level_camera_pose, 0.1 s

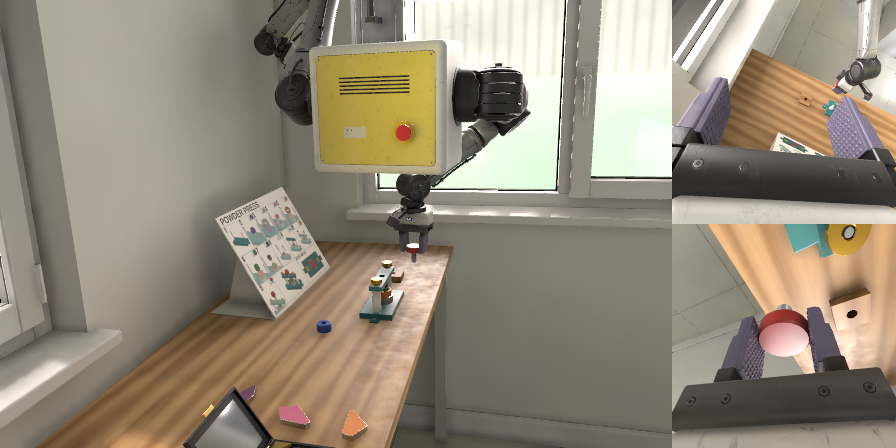R 195 485 1601, 0 100 0, -87 0 48, 43. L -56 4 1904, 82 57 1, 2 0 -100, 94. Base. Camera 620, -1 25 97, 100 4 0
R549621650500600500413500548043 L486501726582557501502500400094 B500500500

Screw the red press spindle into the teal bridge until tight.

R545617647500600500400500509033
